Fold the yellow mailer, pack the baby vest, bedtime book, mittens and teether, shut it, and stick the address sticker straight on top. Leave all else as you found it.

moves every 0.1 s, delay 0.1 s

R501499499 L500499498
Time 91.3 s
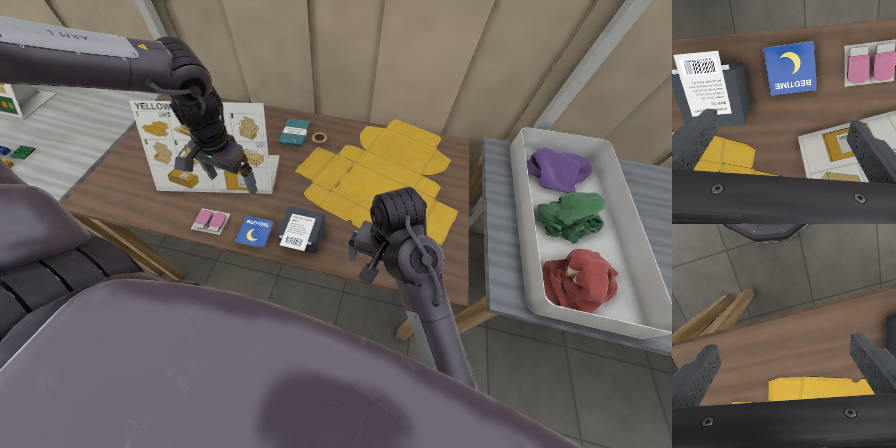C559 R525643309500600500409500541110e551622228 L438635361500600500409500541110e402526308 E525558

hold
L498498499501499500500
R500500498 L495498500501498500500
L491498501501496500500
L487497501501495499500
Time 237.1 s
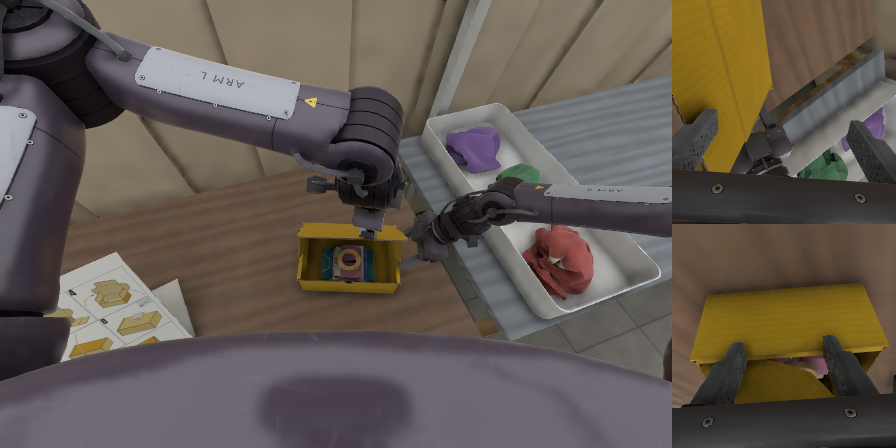C560 R543669326449586501499500400064e616558283 L523617328520588542521454586110e439535310 E500560

R500514499
R501514498
hold
hold
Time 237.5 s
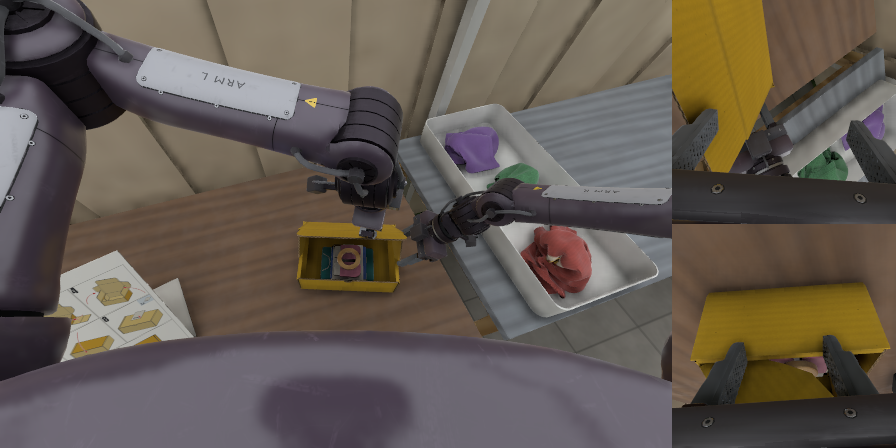C560 R543670327447585502498501400064e616559284 L523617329520588542521454586110e439535311 E500560

L498506492499503499500
L498513481497506498500
L498521474496509497500
L499527470495511496500
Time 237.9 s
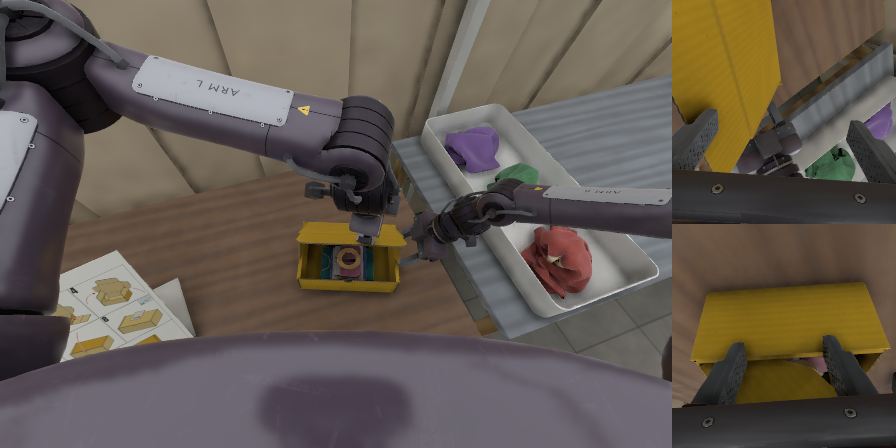C560 R543669327447585502498501400064e616559284 L523621323525589539525456586109e435540311 E500560

L501533468495512494500
L501539468496513493500e480528498
L501542472496513493500e480530495
L501543477495513493500e479531493
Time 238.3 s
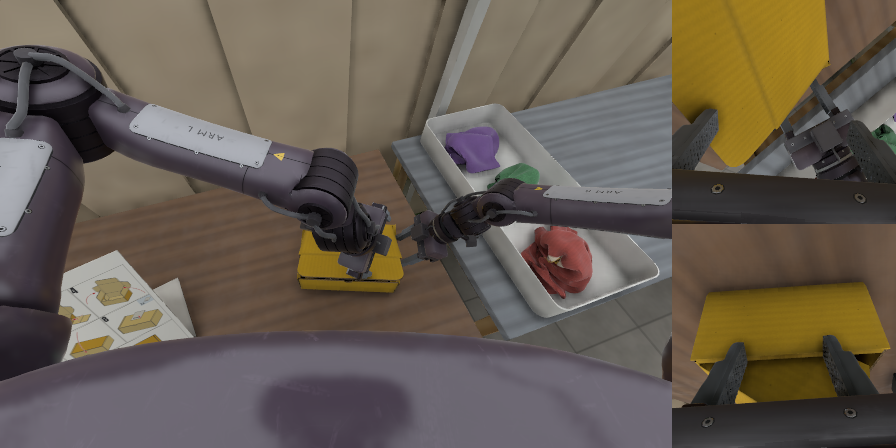C560 R543669327447585502498501400064e617559284 L523636310539588527537458583109e427552310 E500560

L501543483494512492500e480530491
L500543487495510492500e484528491
L499541493495505495500e495523494
L499538498495502499500e503522496
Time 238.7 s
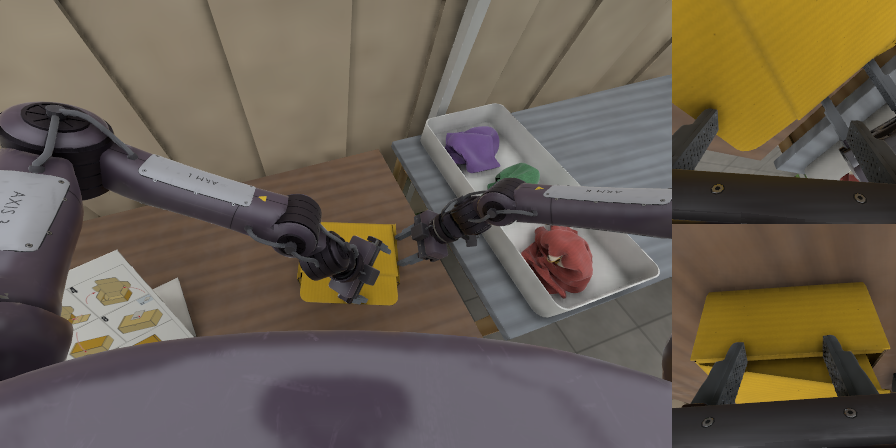C560 R543669327447585502499501400064e617559284 L524655302552585513545460580109e422564307 E500560

L499532502e507519497
L499525505e506513498
L499520508e505509499
L499517510501500500500
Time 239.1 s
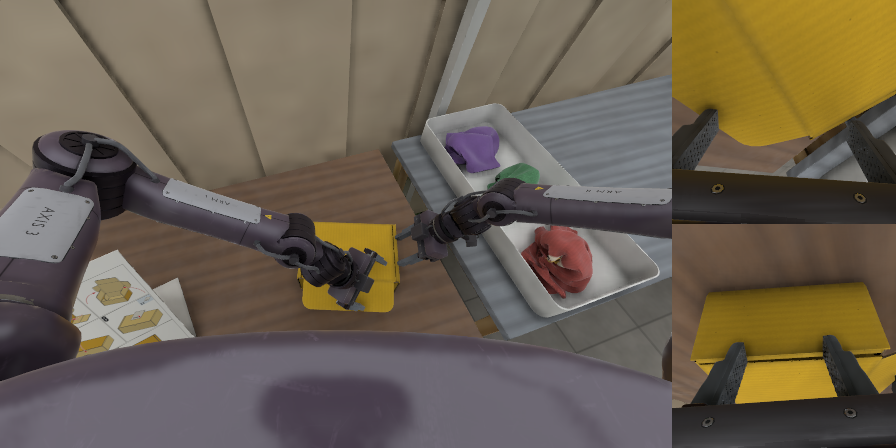C560 R543669327447585502499501400064e617559284 L524668303552585510546463581109e424570306 E500560

L499511511505500500500
L499506510508499500500
L499503508507499500500
L499502505
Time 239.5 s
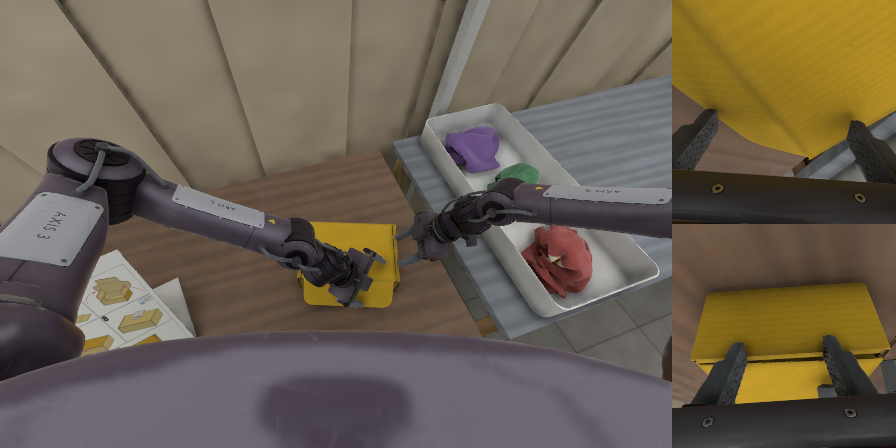C560 R543669328447585502499501400064e617559285 L524671306552584514546458579110e424572306 E500560

L502501497504500500500
L503501488505500500500
R501514498 L502501482505500499500
L500502480505500499500e502505499
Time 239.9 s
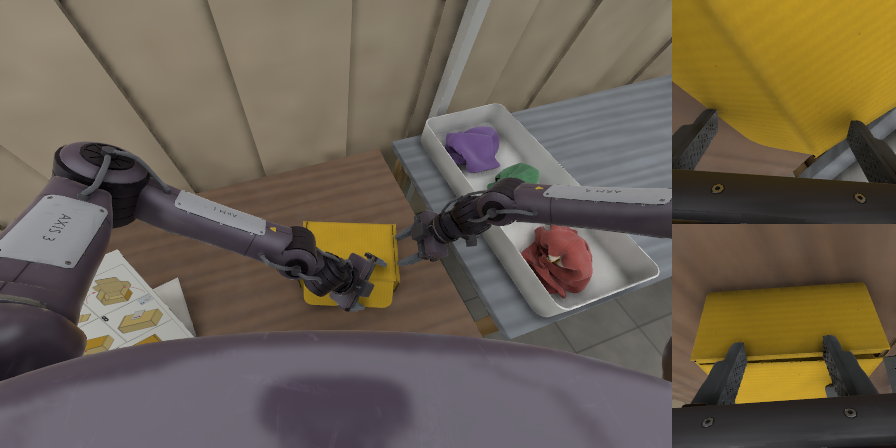C560 R543669327447585502499501400064e617559284 L525671302552583518546455576110e425574305 E500560

L499501485
L500499492
L500499497
hold
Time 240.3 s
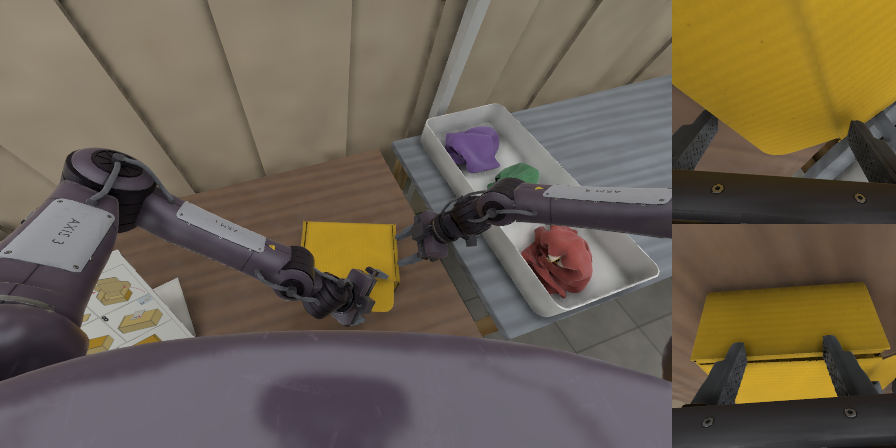C560 R543669327447585502499501400064e617559285 L525672296552583521546452575110e426575305 E500560

hold
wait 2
L499501502
hold
hold
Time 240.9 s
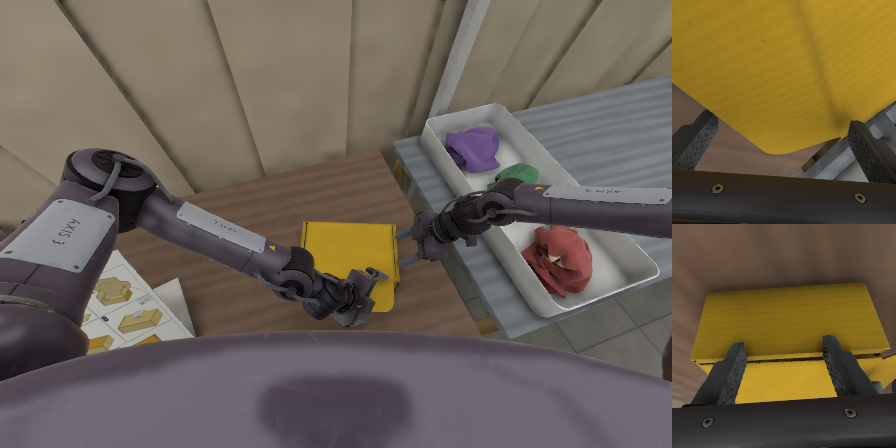C560 R543669327447585502499501400064e617559284 L525672297552582521546452575110e426575305 E500560

hold
L501496504494500500500
L501493508488500500500
L500493510494499501500
L500494509503499500500
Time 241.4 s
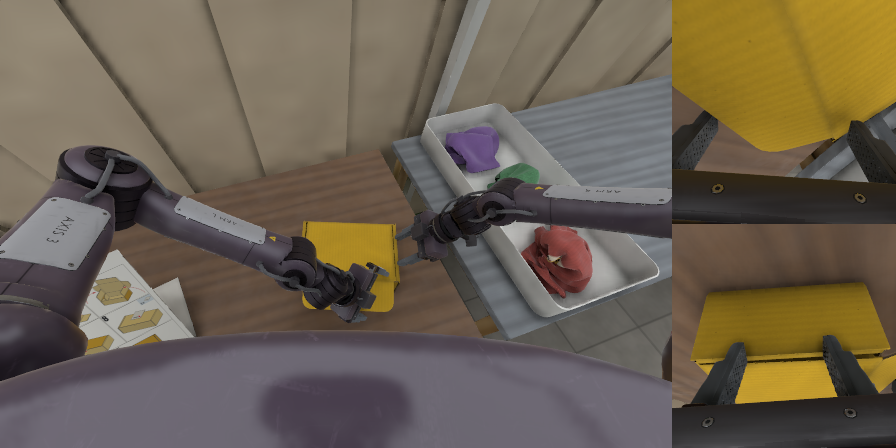C560 R543669327447585502499501400064e617559284 L526670299552584513545459579110e425573306 E500560

L500490511510500499500
L500485516513500499500
L500484520511500500500
L501485524507500500500
